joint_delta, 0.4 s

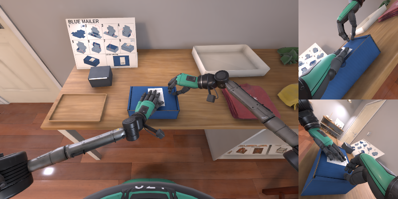R joints 34 39 -38 81 104 -51 -69, 526 -116 98, 14 40 -90, 33 84 43, 5, tips 15 37 124, 21 57 125, 4 57 126, -13 57 121, -28 59 110. L joints 28 32 -70 104 -21 -49 69, 455 -9 26, 37 -12 -92, -86 33 -39, 32, tips 58 -103 74, 26 -145 95, 4 -155 100, -18 -146 96, -40 -123 85. Torso joints 316. Base. Head 0 49. Camera 101 0 585, 61 0 -79, 0 -100 0

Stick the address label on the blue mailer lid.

R498497498493499499495515t500485502i500500500m500500500r500501500 L456514493548461470508497t498499500i500503503m501504504r500502502 B500500500 E500499
